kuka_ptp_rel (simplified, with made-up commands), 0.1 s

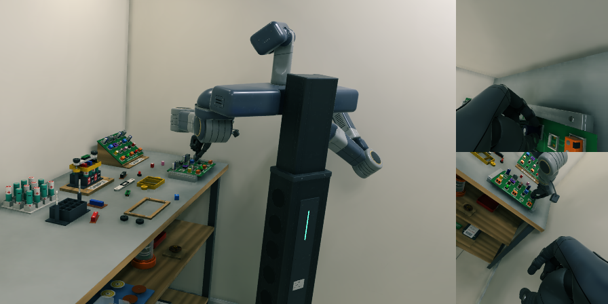R joints 107 61 -55 118 97 -101 -28, 295 -371 162, 0 0 -100, 82 57 0, 11, tips 14 28 124, 15 66 125, 7 43 74, -10 40 66, -21 39 60. L joints -14 81 -92 47 43 -78 57, 616 -73 42, 4 34 -94, -100 10 0, 0, tips 8 -36 123, 18 -56 124, 7 -45 63, -10 -43 56, -22 -42 51. Torso joints 522. Base. Camera -1182 1041 650, 79 -56 -26, -56 -82 9

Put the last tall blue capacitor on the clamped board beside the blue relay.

R: PTP_REL {A1 0.12, A2 -0.04, A3 0.04, A4 0.09, A5 0.06, A6 -0.05, A7 -0.03}
R: GRIP(11.5)
L: PTP_REL {A1 0.14, A2 0.07, A3 0.03, A4 0.33, A5 -0.03, A6 -0.18, A7 0.09}
L: SET_thumb({thumb_x -1.5, thumb_y 4.2, thumb_z 1.1})
L: SET_index({index_x -0.5, index_y -3.7, index_z 1.0})
